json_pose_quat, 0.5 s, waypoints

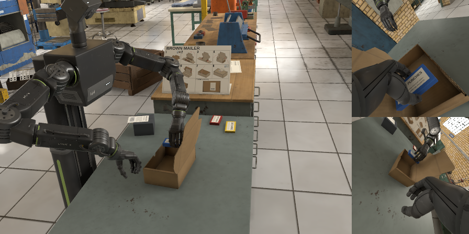R 399 -276 172, 16 -5 -99, 25 97 0, 25, tips 12 20 105, 18 58 105, 3 58 105, -11 58 102, -23 60 92. L 428 75 113, 0 0 -100, -12 99 0, 45, tips 12 -9 105, 17 -66 105, 4 -66 105, -10 -66 103, -23 -62 91. Base. Camera 1020 -1177 900, -38 82 -43, 92 39 -6
{"right": {"position": [0.399, -0.276, 0.172], "rotation": [0.084, 0.128, 0.988, -0.013], "gripper": 0.025, "thumb": [0.012, 0.020, 0.105], "index": [0.018, 0.058, 0.105], "middle": [0.003, 0.058, 0.105], "ring": [-0.011, 0.058, 0.102], "little": [-0.023, 0.060, 0.092]}, "left": {"position": [0.428, 0.075, 0.113], "rotation": [0.002, -0.062, 0.998, 0.002], "gripper": 0.045, "thumb": [0.012, -0.009, 0.105], "index": [0.017, -0.066, 0.105], "middle": [0.004, -0.066, 0.105], "ring": [-0.010, -0.066, 0.103], "little": [-0.023, -0.062, 0.091]}, "base": [0.000, 0.000, 0.000]}

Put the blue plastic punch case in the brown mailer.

{"right": {"position": [0.398, -0.276, 0.172], "thumb": [0.013, 0.020, 0.105], "middle": [0.003, 0.059, 0.105], "little": [-0.023, 0.059, 0.092]}, "left": {"position": [0.428, 0.057, 0.113], "rotation": [0.003, -0.023, 1.000, 0.000], "gripper": 0.030, "thumb": [0.012, -0.032, 0.101], "index": [0.017, -0.055, 0.104], "middle": [0.003, -0.058, 0.104], "ring": [-0.011, -0.063, 0.102], "little": [-0.023, -0.063, 0.091]}}
